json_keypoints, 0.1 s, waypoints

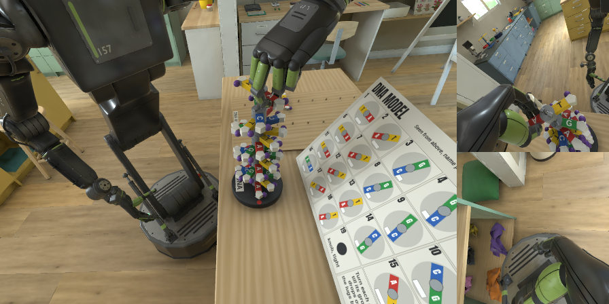R 121 -144 545, 10 87 -48, 43 -47 -77, 96, tips 15 -12 123, 21 106 124, 4 106 125, -13 107 122, -28 104 102. L 521 73 1112, -10 -1 -99, 14 99 -2, 11, tips 15 -34 124, 23 -60 125, 6 -60 125, -10 -43 56, -22 -42 51. Base. Camera 713 -195 1307, -54 45 -71, 69 71 -8
{"right": {"points": [108.6, -248.3, 602.9, 95.9, -116.2, 590.0, 145.6, -171.2, 500.7], "thumb": [15.0, -12.1, 123.1], "index": [21.1, 105.7, 124.2], "middle": [4.0, 106.3, 125.3], "ring": [-12.5, 106.7, 121.6], "little": [-28.1, 104.4, 102.2]}, "left": {"points": [532.5, 74.5, 1231.5, 522.7, 88.5, 1111.7, 518.4, 58.1, 1112.4], "thumb": [15.0, -34.1, 123.8], "index": [23.1, -59.5, 125.3], "middle": [6.2, -59.9, 125.2], "ring": [-10.3, -43.2, 56.1], "little": [-22.1, -42.0, 51.0]}, "base": [0.0, 0.0, 0.000]}

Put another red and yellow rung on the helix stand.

{"right": {"points": [108.6, -248.6, 602.8, 96.0, -116.6, 589.8, 145.7, -171.6, 500.5]}, "left": {"points": [533.1, 74.4, 1230.0, 522.7, 83.1, 1110.3, 519.9, 63.3, 1110.8], "thumb": [17.8, -53.4, 116.7], "index": [21.7, -49.3, 121.0], "middle": [5.7, -51.8, 121.7], "ring": [-9.7, -41.9, 56.4], "little": [-21.8, -42.0, 51.1]}, "base": [0.1, -0.1, 0.000]}
